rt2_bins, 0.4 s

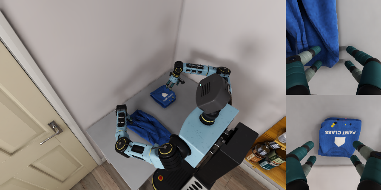R 478 -325 180, 11 1 -99, 0 100 1, 80, tips 18 -48 131, 19 48 131, -19 47 131, -19 -48 131. L 547 148 24, 1 -6 -100, -7 100 -6, 53, tips 18 34 131, 19 -34 131, -19 -34 131, -19 34 131. Base. Camera -25 480 1146, 48 -44 -76, -69 -72 -2

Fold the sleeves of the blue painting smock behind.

0 128 128 128 128 128 128 72 128 128 128 128 128 128 128 128 128 128 128 128 129 128 126 127 127 129 156 128 125 128 128 132 128 128 132 128 128 124 128 128 128 128
